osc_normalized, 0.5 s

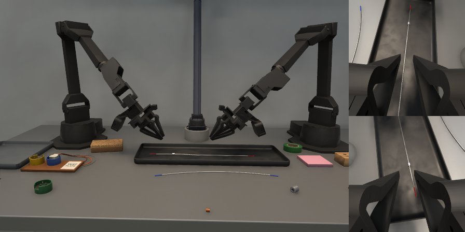R 204 -135 70, 1 63 -78, 98 -15 -11, 24. L 209 45 71, -1 -67 -74, -100 -5 6, 20. Camera 1037 -62 310, -98 -3 -20, -3 100 1

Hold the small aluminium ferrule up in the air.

[0.029, 0.125, -0.133, -0.042, -0.019, 0.120, 0.27, 0.018, -0.065, -0.146, 0.024, -0.008, -0.040, 0.39]
